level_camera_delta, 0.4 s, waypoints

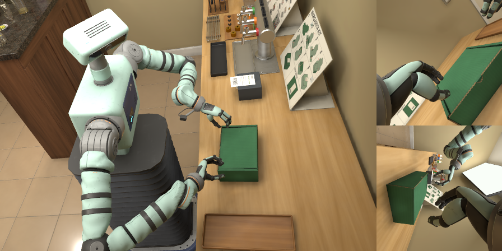R -59 971 717, 81 54 24, -7 -31 95, 30, tips 12 18 105, 18 61 106, 4 61 105. L -36 985 945, 34 93 -13, -87 37 33, 27, tips 13 -20 104, 18 -60 105, 3 -59 105. Base. Camera 1116, -13 71 70, 98 18 0

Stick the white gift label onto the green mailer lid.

R500500501500500500499t500500500i500500500m501499500 L548477635479508449498t499500500i500501500m500501501 B500500500
